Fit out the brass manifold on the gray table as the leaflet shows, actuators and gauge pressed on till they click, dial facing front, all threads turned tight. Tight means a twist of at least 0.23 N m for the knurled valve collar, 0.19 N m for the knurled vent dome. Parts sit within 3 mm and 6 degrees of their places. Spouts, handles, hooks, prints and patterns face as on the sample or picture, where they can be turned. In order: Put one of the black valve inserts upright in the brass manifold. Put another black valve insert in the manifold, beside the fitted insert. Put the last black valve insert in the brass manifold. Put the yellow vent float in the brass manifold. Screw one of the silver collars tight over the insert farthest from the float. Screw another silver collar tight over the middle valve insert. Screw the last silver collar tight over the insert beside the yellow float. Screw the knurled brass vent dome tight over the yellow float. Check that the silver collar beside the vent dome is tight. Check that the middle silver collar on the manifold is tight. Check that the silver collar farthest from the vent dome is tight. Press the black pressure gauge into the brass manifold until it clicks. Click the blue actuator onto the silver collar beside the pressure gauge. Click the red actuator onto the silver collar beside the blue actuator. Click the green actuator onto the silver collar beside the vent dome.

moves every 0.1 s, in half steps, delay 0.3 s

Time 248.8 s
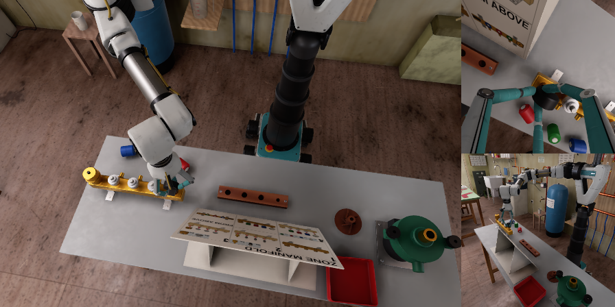C562 R453704329500600500401500516014t500490697i513507699m486508699e424611414

R504504501500502500500m541483479
R505512503
R505520503
R503526503502502499500
R501530504
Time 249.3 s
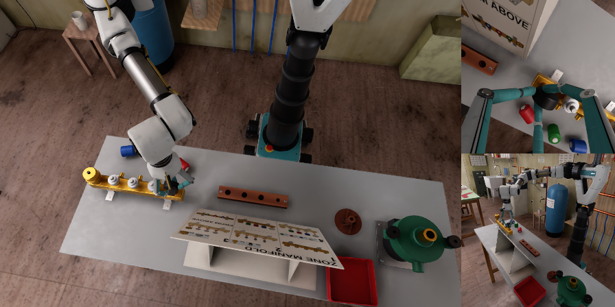C562 R453704329500600500401500517015t500490697i513508699m486508699e424611414

R501530504t500525489i462478480m537479481
R499530504502500499500
hold
hold
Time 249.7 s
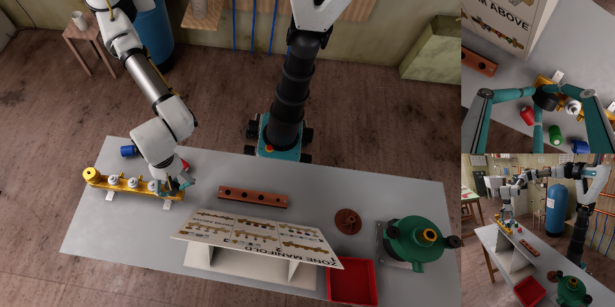C562 R453705328500600500402500518014t500490697i513508699m486508698e424612413

hold
R501518504t500513495i480490492m520490493
R501510504t500499500i500500501m500500501
R501504502i500501500m499501500
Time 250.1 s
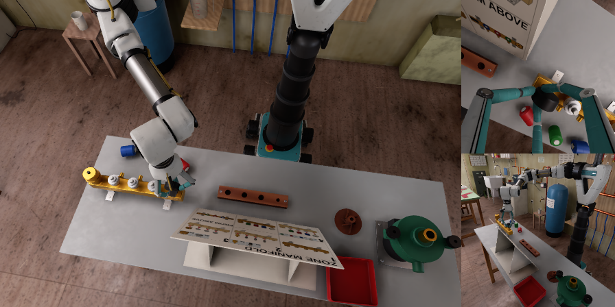C562 R453705328500600500402500518014t500490697i513505698m486506698e424613413

R501496502t500499500i501501500m499501500
R503490501t500498500i500502500m499502500
R503488503t500498500i501502500m499502500
R505486503t500493501i504505500m496505500
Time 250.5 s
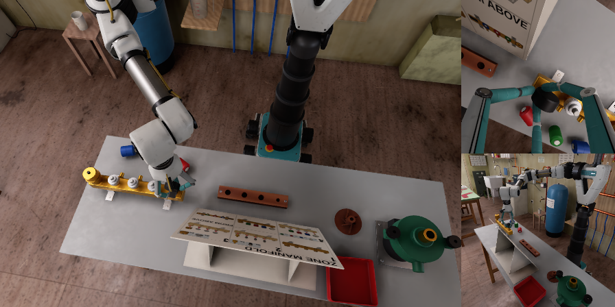C562 R453706328500600501402500518018t500487697i515505699m484506698e424613413

R507480502t500491502i505506501m496504501
R509468503498500501500t500493502i504504501m497503501
R510452505497500503500
R504434511494498506500e487472519
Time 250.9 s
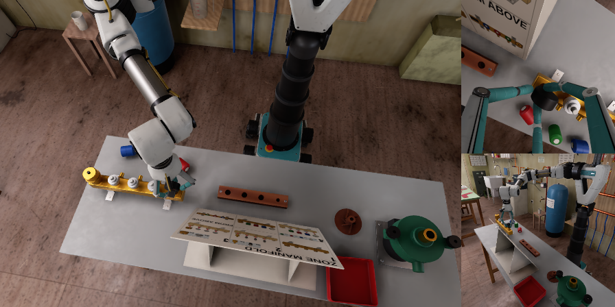C562 R453705329500600501402500518027t500482698i518509699m481510698e424612413

R494420519489496510500t500497500i502501500m498502500
R477416533484492514500t500491500i507504500m493505500
R461424549479490520500t500489500i509505500m491505500
R442442566478488522500m493504500
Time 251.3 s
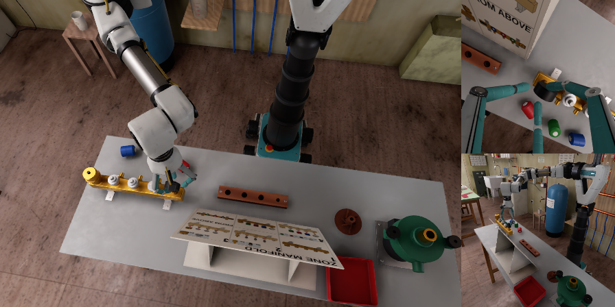C562 R453696329498600498402498517034t500477700i520512700m479511699e423610415

R428460574478488524500t500497500
R414478583484488522500i501501500
R407490588490488520500
R402496587497490518500
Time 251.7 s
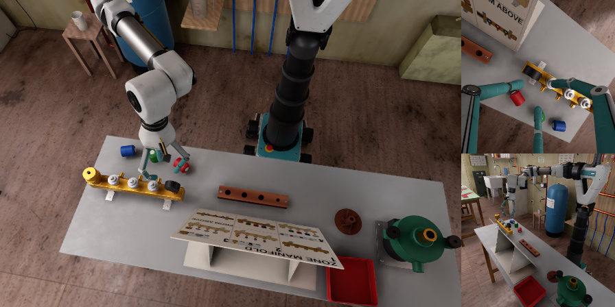C562 R445684337487598485401489512055t500466700i529517700m471517699e418605428

R404498586505490515500
R407504581511490513500
R411514576516490511500
R422532564522492510500
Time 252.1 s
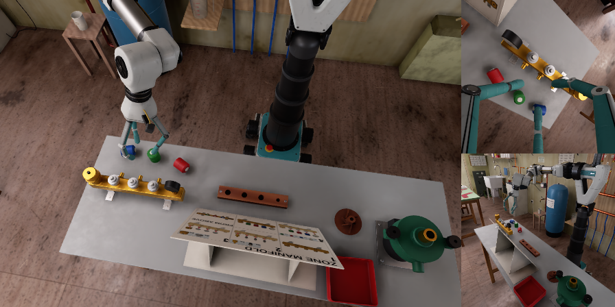C562 R425682353476595479403477506056t500465700i529517700m470517699e414602455

R437552552529492505500
R452578535536492501500
R467598521539492498500
R479612513540494495500e501528413
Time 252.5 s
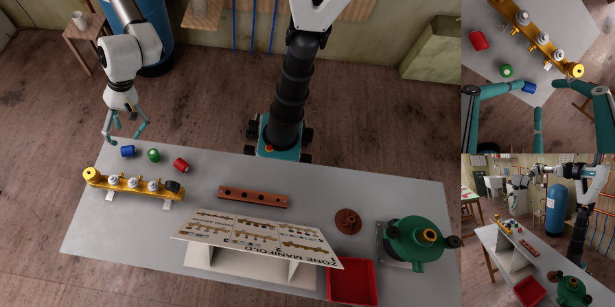C562 R412686364472595487404472498056t500465700i529517700m470517699e414601462

R484612509537496496500
R487596506530496496500
R494578506524496496500
R497554505
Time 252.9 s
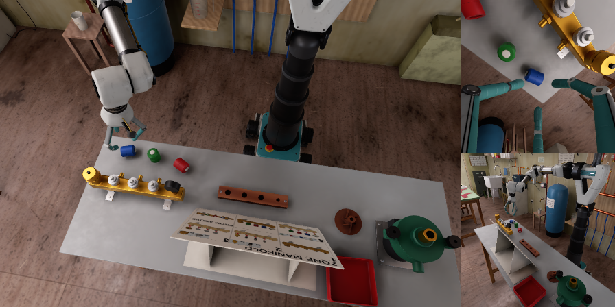C562 R406704370474596508404476487056t500465700i529517700m470517699e414605453

R501534504506498500500
R501514502
R501504502500500500500
R503498501
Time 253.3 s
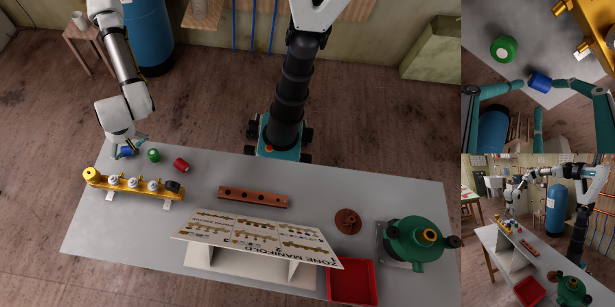C562 R404717371476595521404480483056t500465700i529517700m470517699e415610441

hold
hold
R503502501
R501510502
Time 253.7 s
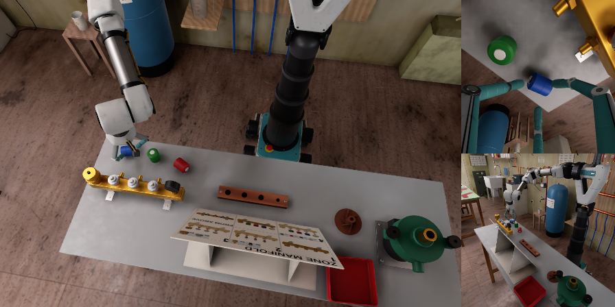C562 R404719371476595521404480482056t500465700i529517700m470517699e416610440

R499522504
R497532505
R498536507
R500534506t500503500i497498500m502499500
R501524504t500505500i495497500m504498500
